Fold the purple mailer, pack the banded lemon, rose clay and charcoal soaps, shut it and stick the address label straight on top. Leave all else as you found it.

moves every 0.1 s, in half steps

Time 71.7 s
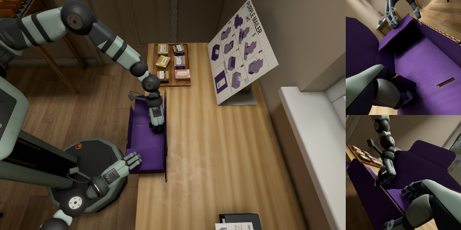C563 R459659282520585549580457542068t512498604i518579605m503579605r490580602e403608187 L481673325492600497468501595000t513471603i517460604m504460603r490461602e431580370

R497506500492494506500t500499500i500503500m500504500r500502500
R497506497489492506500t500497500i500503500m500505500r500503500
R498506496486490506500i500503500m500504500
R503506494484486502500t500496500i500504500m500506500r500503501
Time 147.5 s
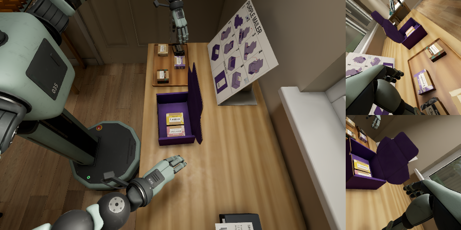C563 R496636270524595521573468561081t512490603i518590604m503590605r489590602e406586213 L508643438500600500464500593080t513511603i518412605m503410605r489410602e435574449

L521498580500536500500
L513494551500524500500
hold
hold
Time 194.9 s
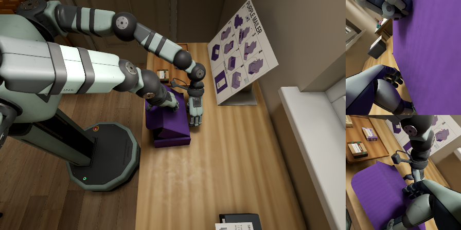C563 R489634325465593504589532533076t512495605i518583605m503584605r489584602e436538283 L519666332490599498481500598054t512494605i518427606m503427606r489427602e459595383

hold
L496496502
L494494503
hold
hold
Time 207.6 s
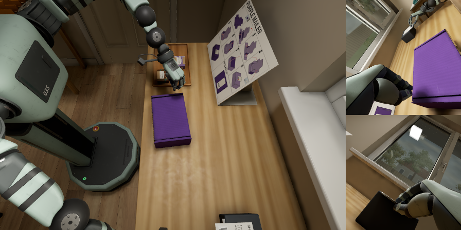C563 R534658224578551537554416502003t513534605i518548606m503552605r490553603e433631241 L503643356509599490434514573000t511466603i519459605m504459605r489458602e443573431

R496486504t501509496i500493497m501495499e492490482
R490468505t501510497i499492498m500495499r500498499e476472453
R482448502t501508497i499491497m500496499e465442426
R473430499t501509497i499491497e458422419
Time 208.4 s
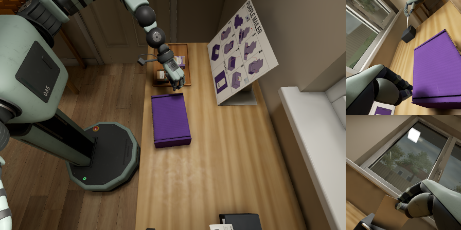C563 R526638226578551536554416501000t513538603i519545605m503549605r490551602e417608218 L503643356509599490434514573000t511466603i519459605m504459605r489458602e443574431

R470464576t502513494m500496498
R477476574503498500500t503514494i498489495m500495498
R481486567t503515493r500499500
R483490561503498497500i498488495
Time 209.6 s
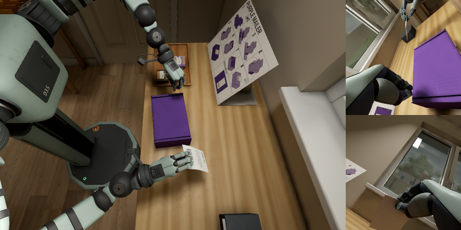C563 R509633282579547540553415496000t513538603i519545605m503548605r490549602e417607217 L503643356509599490434514573000t511466603i519459605m504459605r489458602e443574431

R464500606504500498500
R468500596504500498500
R469498592504500498500e544550547
R470498590e538558553
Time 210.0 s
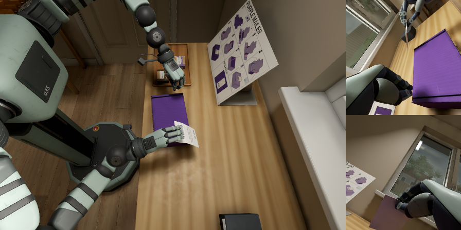C563 R503633303579545542552415493000t513538603i519545605m503548605r490549602e427616226 L503643356509599490434514573000t511466603i519459605m504459605r489458602e443574431

R470498587504500498500e534560560
R470498587e533560567
R469498589504500498500t504514494i498488494m500495497r500499500e521574574
R470500590e504584581
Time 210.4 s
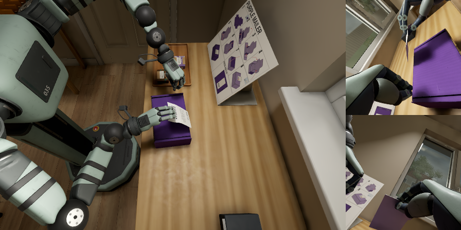C563 R497633322579543543551415491000t513538603i520544605m503548605r490548602e433630240 L503644356509599490434514573000t511466603i519459605m504459605r489458602e443574431

R478498567e498564567
R485498533501500499500e500528535
R495498506
hold
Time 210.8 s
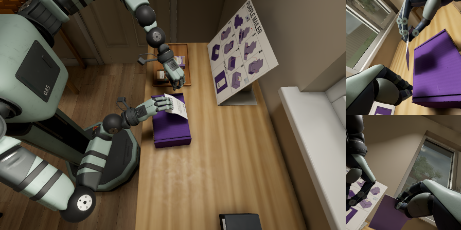C563 R495633329580543543551414490000t514538603i520544605m503548604r490548602e432638248 L503643356509599490434514573000t511466603i519459605m504459605r489458602e443574431

Li499501499
hold
hold
R497500497
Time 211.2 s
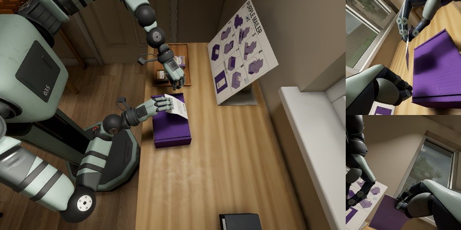C563 R495633328580543543551415490000t514538603i520544605m503548604r490548602e432638248 L503643356509599490434514573000t511466604i518460605m504459605r489458602e443574431

Ri496487494r500499500
hold
R499500499
Rt506515494i502488495m501496498r500499500
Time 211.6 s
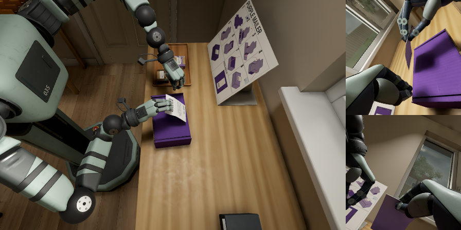C563 R495633328579543543551415490000t512538603i514545605m503547604r490547602e432638248 L503643356509599490434514573000t511466604i518460605m504459605r489458602e443574431

R497502500 Lt500497499
R490514499503494500500 Li501500500
R483528498503490500500t503514494i498486494r500499500 L501500496
R484534496503492500500 L512500473i500499500
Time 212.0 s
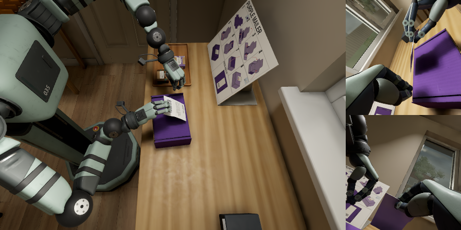C563 R493637328577542547551415492000t513538604i516545605m504547604r490546602e431638246 L504644355509599490433514573000t511466604i518460605m504459605r489458602e444574431

R490532499503494500500 L525502447500502500500i500499500
R493530499i502487494m500497499r500499500 L529506437
R491528497 L525510441
R486528498 L513510452
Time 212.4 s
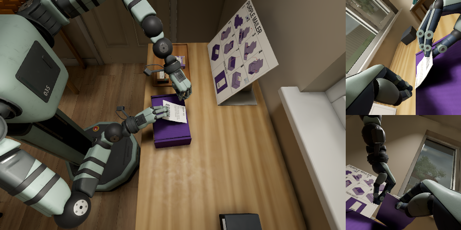C563 R492644328577542549552415491000t513538604i514546605m504546604r490545602e429639245 L510645343509599490434513574000t511466603i518460605m504459605r489458602e450574420

R482526499r500498499 L504510460499500499500
R483526501e483516503 L499514466
R487524499e479520502 L496518469
R492516500 L496524475
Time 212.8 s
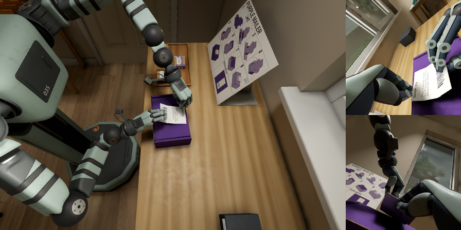C563 R489649327576542549552415492000t513538604i515546605m504546604r490544601e425643245 L510649335509599489434514574000t511466603i518460605m504459605r489458602e453576414

L497524480
L497516489
hold
Lt500498499
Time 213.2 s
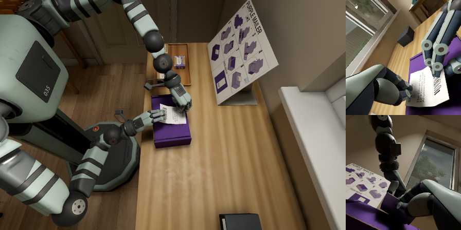C563 R489650327576542549552415492000t513538604i515546605m504546604r490544601e425643246 L510652333509599489434514574000t511466603i518460605m504459605r489458602e455579411

hold
hold
R496500499500498500500t503514494i502486494m500498499
R491500497500494500500
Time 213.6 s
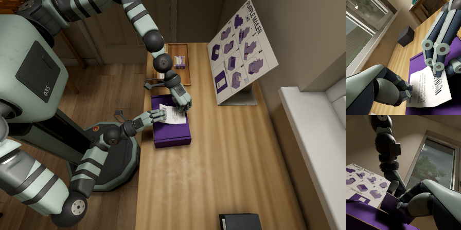C563 R488650327576542550552415492000t514538604i516546605m504547604r490544601e425643245 L510652333509599489434514574000t511466603i518460605m504459605r489458602e454578411

R489498498500490500500
R490496499500492500500 Lt500497499
R492498500499494499500
hold
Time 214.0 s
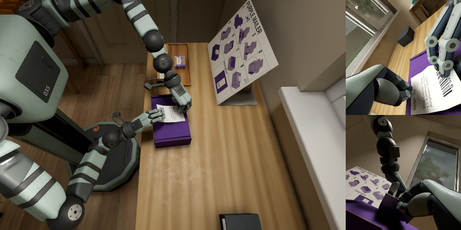C563 R487650327573542554552415495000t514538604i518545605m504547604r490544601e424641242 L510652333509599489434514574000t511466603i518460605m504459605r489458602e454578411

R499498501500500500500
R499498501
hold
Rt501514494
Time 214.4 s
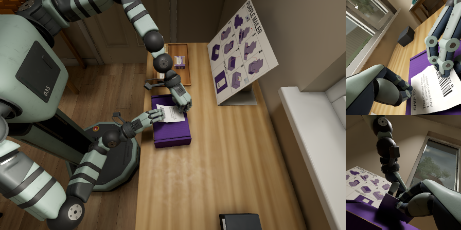C563 R487650327573542554552415495000t514538604i518545605m504547604r490544601e424641242 L510652333509599489434514574000t511466603i518460605m504459605r489458602e454578411

hold
R496498504500508500500
R495498506500514500500e488530527
R495500506500510500500e486524520
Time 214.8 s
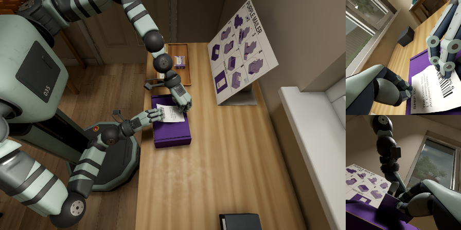C563 R486650328576542549552415492000t513538604i518545605m504547604r490544601e423644245 L510652333509599489434514574000t511466603i518460605m504459605r489458602e454578411

hold
hold
hold
R497498500500504500500 L499502501
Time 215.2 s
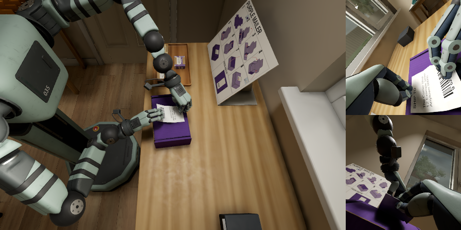C563 R486650328577542549552415491000t513538604i518545605m504547604r490544601e422645246 L510652333509599489434514574000t511466603i518460605m504459605r489458602e455578411

R497498500500506500500e490514510 L499504501
L499504501
L497504500
hold
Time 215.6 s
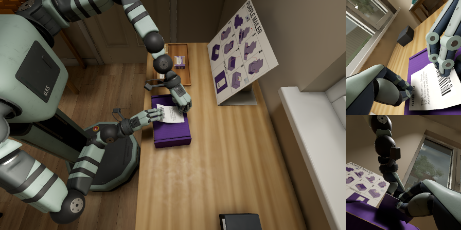C563 R486650328578542547552415490000t513538604i518545605m504547604r490544601e421647247 L510653333509599489434514574000t511466603i518460605m504459605r489458602e455579411

hold
hold
L499504501
L499512501
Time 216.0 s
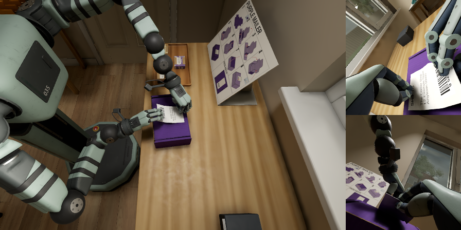C563 R486650328578542547552415490000t513538604i518545605m504548604r490544601e421647247 L510654333510599489434514574000t511466603i518460605m504459605r489458602e455579411

L497516500
L497514500
L496516502t502484493i499508496m500505497
Rt502517492i499485493m500495498 Lt504471484i498516491m500509495
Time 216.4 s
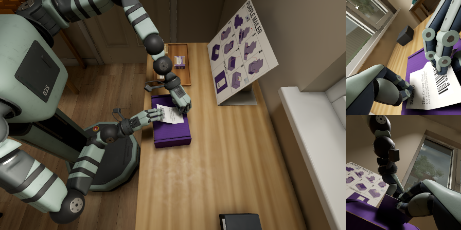C563 R486650328578542547552415490000t513538604i518545605m504548604r490544601e421647247 L510655333510599489434515574000t511463602i519462604m504459604r489458602e455580411

Rt503519490i498484492 L499514501t505466477i497519488m501511493
Rt503514494i500486494m500496498 Lt505472481i498515491m500509495
Lt506470479i499516490m499510495
Rt503515493 Li499516490
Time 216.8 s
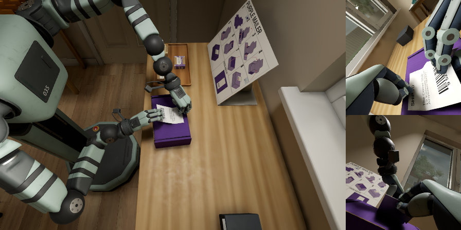C563 R486650328578542547552415490000t513538604i517545605m503548604r490544601e421647247 L510655333510599489434515574000t510460601i517464603m503460604r489458602e455581411

Rt502514494i499487494
R501494501t501507497i500493497m500498499 Lt507470480i499516490
R504488501t501500500i501500500m500499500
R506486500t501499500i501500500m500501500r500501500
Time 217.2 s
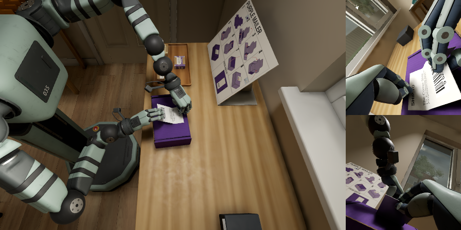C563 R487649328578542547552415490000t512536604i517545605m503548605r490544601e422646247 L510655333510599489434515574000t510460601i517464603m504460604r489458602e455581411

Ri500501500 Lt506473482i499515492m500509496
Rt501500500i500501500m500502500r500502500 Lt504479488i500510495m500507498
R499498499t501500500i500502500m500502500r500502500 Lt502486493i501506498m499504499
Rt501495500i500505500m500505500r500505500 Lt501494496i502502499m498501500
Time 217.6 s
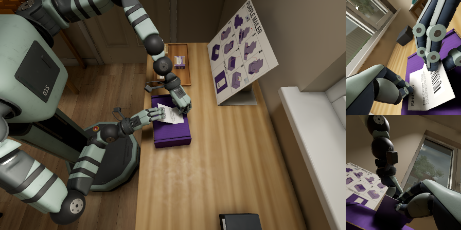C563 R487648328578542547552415490001t513534604i517547605m503550604r490546601e422646247 L510655333510599489434515574000t511460601i520464603m503460604r489458602e455581411

Rt501489500i500508500m500508501r500509501 Lt500503500i502496502m499498502
R480496498t500487499e480510498 Lt499504500i500494502
R453492494500502500500t500489499m500503501e459520494
R447484475t501494499e458508474
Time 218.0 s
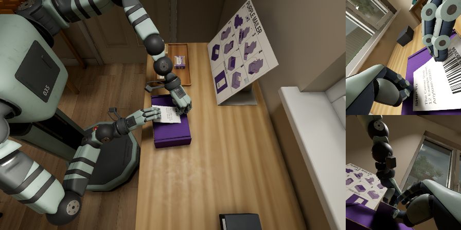C563 R481647327578542546552415490022t512521604i517554605m503557605r490554602e418648246 L510655333510599489434515574000t511462601i520460605m503460604r489458602e455580411

R460478449t501496500m500498500r500501500e469480449 Lm499497502
R478478427t501498500e474456429
R492484415499500501500i500502500m500501500r500503500e473440420
R504488411496498504500e473426417
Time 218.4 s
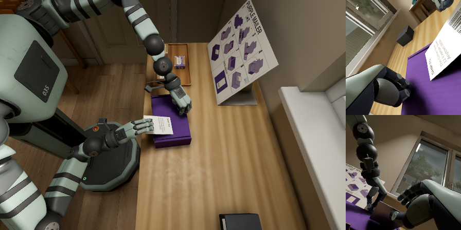C563 R477643311578543546553415491025t513518604i517555605m503556605r490556602e411640233 L510655333510599489434515574000t511463601i520459605m502460604r489458602e455581410

R514490412496498507500t500499501i500504500m500503500r500504500e476414423
R527490413492500512500t500498501m500503500r500503500e475406430
R538492413489498514500t499499501 Lt499502500
R542494424491498516500t499496500i500505500m500505500r500505500
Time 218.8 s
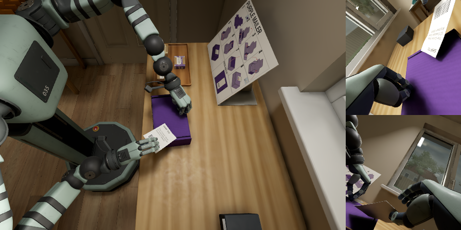C563 R483641292573552544560420496030t513517605i517559605m503559605r490560602e406621218 L510655333510599489434515574000t511463601i520459605m502460604r489458602e455581411

R538496439492500514500t499496500 Li500500501
R534496452492500514500
R534496455492500512500
R524496468495500509500
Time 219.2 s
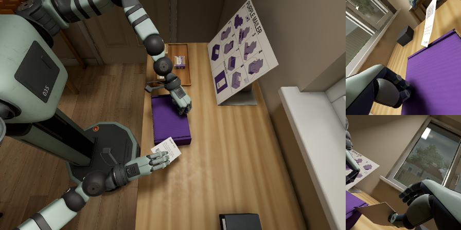C563 R491641280568561541567426500037t512513605i517563605m503563605r489564602e402608212 L510655333510599489434515574000t511464601i519460605m503460604r489458602e455581411

R510498487
R500500500t500501500
hold
hold
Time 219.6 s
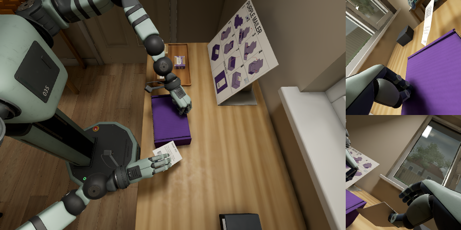C563 R491641280567562541568427500037t512514605i517563605m503563605r489564602e401607212 L510655333510599489434515574000t511464601i519460605m503460604r489458602e455581411

Rt501501500 Li500499500
Rt501502500 Li500499500m499496503
R500500506 Lt500501500i500499500
Li500499500
